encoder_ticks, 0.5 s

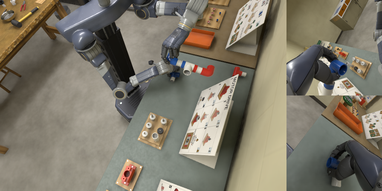R joints -4 38 -48 85 56 -83 -46, 357 133 22, 0 2 -100, -26 97 2, 30, tips 15 21 124, 24 64 126, 6 68 125, -10 40 66, -22 39 60. L joints 22 97 -49 70 112 -85 -46, 501 -8 409, 20 -29 -94, 17 95 -26, 25, tips 13 -23 124, 25 -63 125, 7 -64 125, -10 -43 56, -22 -42 51. Torso joints 557. Base. Camera 886 -389 1072, -45 22 -87, 68 72 -16
1999,2476,1500,3014,2689,1103,1530,30,15,21,124,24,64,126,6,68,125,-10,40,66,-22,39,60,2300,3151,1489,2846,3322,1085,1526,25,13,-23,124,25,-63,125,7,-64,125,-10,-43,56,-22,-42,51,557,0,0,2048

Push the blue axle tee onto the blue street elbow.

1999,2476,1499,3015,2689,1103,1530,13,18,54,113,21,47,119,5,52,119,-10,40,60,-21,40,55,2300,3153,1489,2846,3321,1085,1526,10,16,-55,113,21,-45,118,6,-50,119,-10,-43,56,-22,-42,51,557,0,0,2048
